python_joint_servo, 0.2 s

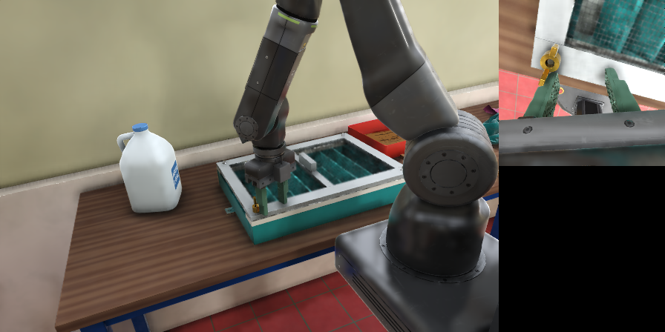R joints -47 35 119 0 26 25, 328 188 93, 1 0 -100, 37 -93 0, 52. Torso joints 448. Base. Camera -301 420 533, 86 -25 -45, -33 -94 -9
arm.servo_j([-0.812, 0.613, 2.076, -0.006, 0.448, 0.433])
arm.gripper.move(0.052)
torso.move(0.448)
base.move(0.000, 0.000, 0.000)

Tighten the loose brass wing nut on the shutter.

arm.servo_j([-0.846, 0.628, 2.039, -0.007, 0.469, 0.504])
